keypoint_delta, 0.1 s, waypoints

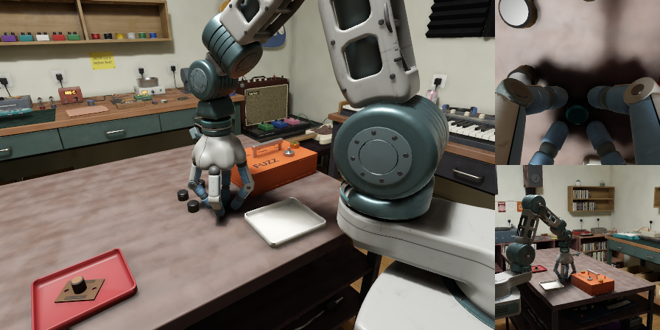R -64 324 535, 0 100 0, 99 0 -12, 36, tips 0 -27 158, 28 0 157, 0 28 158, -28 0 157. Base. Camera 1222, -1 41 91, 100 3 0

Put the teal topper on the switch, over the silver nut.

R499500500511500498491499500t500506500i496500500m500495500r505500500 B500500500
